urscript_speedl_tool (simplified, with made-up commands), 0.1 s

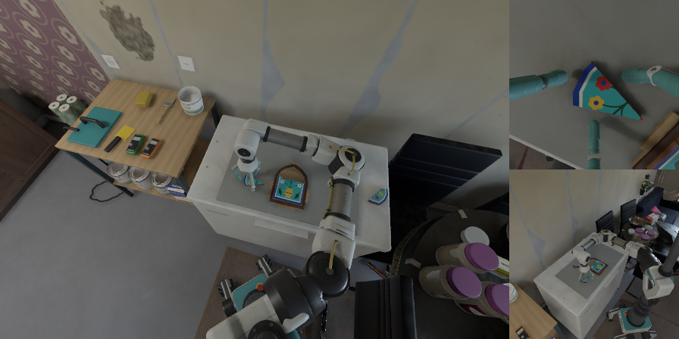R -29 898 426, 0 100 0, 98 0 -21, 71, tips 0 -41 199, 37 21 199, -37 21 200. Base. Camera 931, 0 88 47, 100 0 0

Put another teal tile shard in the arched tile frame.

speedl(in_tool([-0.006, 0.008, 0.006, 0.00, 0.00, 0.00]), a=5)
rq_move(164)
set_thumb([0.000, 0.018, 0.000])
set_index([-0.014, -0.012, 0.000])
set_middle([0.021, -0.013, 0.000])
set_base([0.000, 0.000, 0.00])
